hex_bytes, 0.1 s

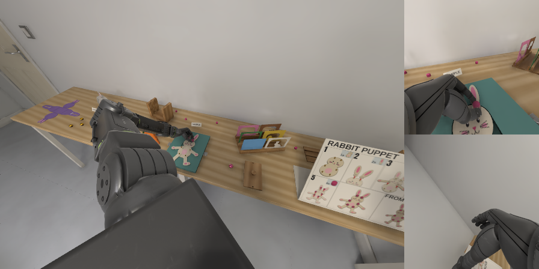R 561 121 -40, 27 21 94, 96 -5 -27, 81, tips 13 -10 103, 18 89 104, 3 90 105, -11 90 102, -24 88 86. L -63 636 571, 58 79 -20, -32 -1 -95, 7, tips 13 -24 105, 13 -50 105, 5 -37 56, -9 -35 49, -18 -34 45. Base. Head 56 46. Camera 669, 0 72 69, 100 0 0

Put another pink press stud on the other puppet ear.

800800800800800800000800800800800800800800800800800800800800800800800800800800800800E077FF80D8017FA7F4801800800800800800800800800800800800800800800
